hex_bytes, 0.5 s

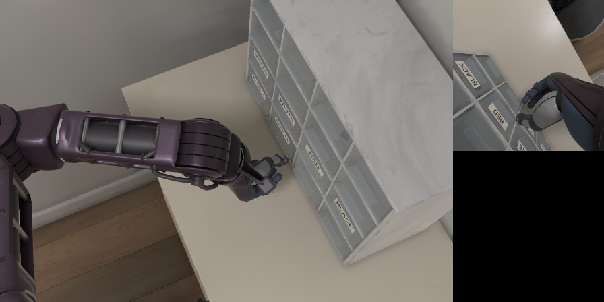R 78 745 300, 73 47 49, -31 88 -37, 18, tips 13 24 104, 18 54 105, 3 55 105, -10 55 102, -23 57 92. Camera 1689, 0 91 41, 100 0 0

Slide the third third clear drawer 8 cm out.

84989689C7FE80097DC47800800800800800800800800800800800800800800800
